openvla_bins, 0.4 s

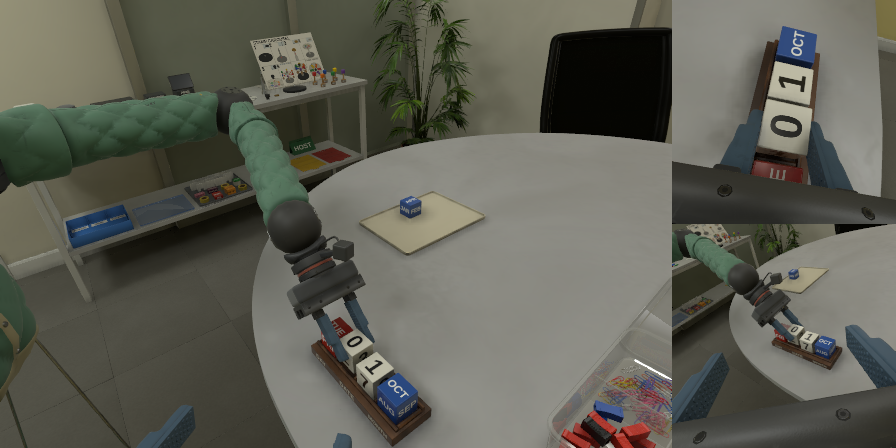R -56 152 276, 24 -25 94, 97 5 -24, 110. L 28 187 614, 46 88 -16, -82 35 -45, 39. Base. Camera 535, -7 -86 -51

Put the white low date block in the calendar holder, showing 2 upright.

128 128 128 128 128 128 255 128 134 132 128 128 128 126 128 128 128
